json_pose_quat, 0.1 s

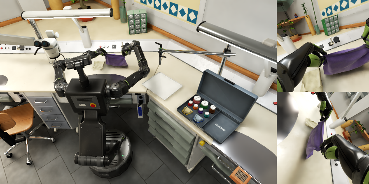R 621 -206 161, 26 10 -96, 30 94 18, 0, tips 17 56 118, 25 58 126, 5 44 120, -10 43 56, -22 42 51. L 623 3 165, 38 -41 -83, -91 -2 -41, 0, tips 19 -54 119, 30 -55 126, 5 -42 119, -10 -43 56, -22 -42 51. Base. Camera -938 -536 1235, 69 10 -71, 8 -99 -6
{"right": {"position": [0.621, -0.206, 0.161], "rotation": [0.123, 0.163, 0.976, 0.070], "gripper": 0.000, "thumb": [0.017, 0.056, 0.118], "index": [0.025, 0.058, 0.126], "middle": [0.005, 0.044, 0.120], "ring": [-0.010, 0.043, 0.056], "little": [-0.022, 0.042, 0.051]}, "left": {"position": [0.623, 0.003, 0.165], "rotation": [0.003, 0.652, -0.699, 0.294], "gripper": 0.000, "thumb": [0.019, -0.054, 0.119], "index": [0.030, -0.055, 0.126], "middle": [0.005, -0.042, 0.119], "ring": [-0.010, -0.043, 0.056], "little": [-0.022, -0.042, 0.051]}, "base": [0.000, 0.000, 0.000]}

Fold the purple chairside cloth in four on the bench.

{"right": {"position": [0.612, -0.206, 0.156], "rotation": [0.103, 0.164, 0.978, 0.073], "thumb": [0.020, 0.073, 0.106], "index": [0.020, 0.039, 0.118], "middle": [0.005, 0.039, 0.117], "little": [-0.021, 0.041, 0.052]}, "left": {"position": [0.613, 0.002, 0.160], "rotation": [0.004, 0.651, -0.699, 0.294], "thumb": [0.020, -0.073, 0.107], "index": [0.020, -0.037, 0.117], "middle": [0.005, -0.037, 0.116], "little": [-0.021, -0.041, 0.052]}}
